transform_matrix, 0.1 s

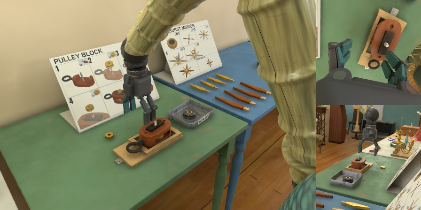R 611 -368 114, -1 0 -100, -94 33 0, 89. Camera 255 269 569, 35 -79 -50, -92 -40 -1
matrix: -0.333 -0.943 -0.006 0.611 -0.943 0.333 -0.003 -0.368 0.004 0.005 -1.000 0.114; gripper: 0.089

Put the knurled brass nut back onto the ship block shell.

matrix: -0.365 -0.931 -0.006 0.664 -0.931 0.365 -0.002 -0.351 0.004 0.005 -1.000 0.105
